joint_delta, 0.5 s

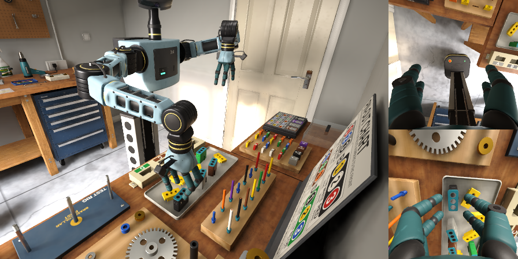R joints 83 68 -91 72 -90 82 8, 504 -486 75, 0 0 -100, -100 8 0, 38, tips 19 -27 131, 19 27 131, -19 27 131, -19 -27 131. L joints 103 31 -81 106 -75 102 -13, 408 68 262, 0 0 -100, 0 -100 0, 112, tips 19 66 131, 19 -66 131, -19 -66 131, -19 66 131. Torso joints 747. Base. Camera 738 -850 482, -42 78 -46, 88 48 2

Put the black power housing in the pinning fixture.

R463487492483497454492481t500510500i500490500m500490500r500510500 B500500500
